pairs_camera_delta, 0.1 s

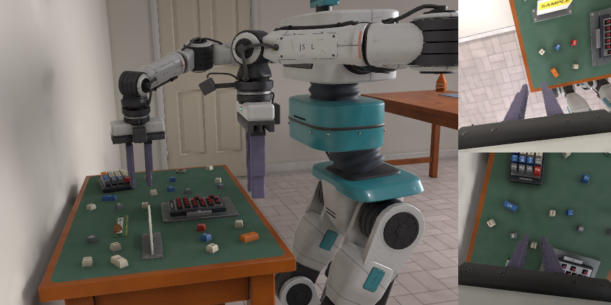R -230 77 1227, 0 94 35, 95 -11 30, 30. L 51 67 887, 3 97 22, -12 -22 97, 33. Base. Camera 1181, -4 -97 -22

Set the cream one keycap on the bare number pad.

R: position x=+8 y=+16 z=-11 rotation rx=+0.6 ry=+4.3 rz=+1.2 | L: position x=+35 y=+6 z=-39 rotation rx=-0.6 ry=-4.3 rz=-1.2 | base forward=+0 left=+0 turn_left=+0.0
